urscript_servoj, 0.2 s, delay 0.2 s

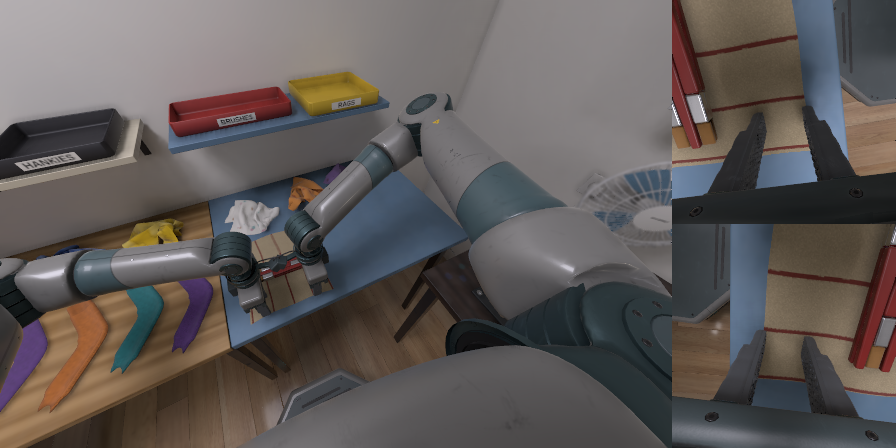R joints 91 23 -121 124 71 -65 15, 432 -88 18, 1 -1 -100, 100 0 1, 39. L joints 73 26 -99 123 68 -85 9, 430 65 19, 0 0 -100, -100 0 0, 41. Torso joints 709. Base. Head -23 49. Camera 128 -30 651, 60 -25 -76, -38 -92 0
servoj([1.5816, 0.4062, -2.1152, 2.1728, 1.2433, -1.1359, 0.2652]) # right
rq_move(176) # right
servoj([1.2662, 0.4568, -1.7248, 2.1468, 1.1802, -1.4865, 0.1605]) # left
rq_move(174) # left
set_torso([0.709])
set_base([0.000, 0.000, 0.0000])
set_head([-0.3948, 0.8578])

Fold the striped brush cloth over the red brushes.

servoj([1.5716, 0.4054, -2.1193, 2.1674, 1.2319, -1.1332, 0.2659]) # right
servoj([1.2588, 0.4575, -1.7294, 2.1415, 1.1703, -1.4814, 0.1568]) # left
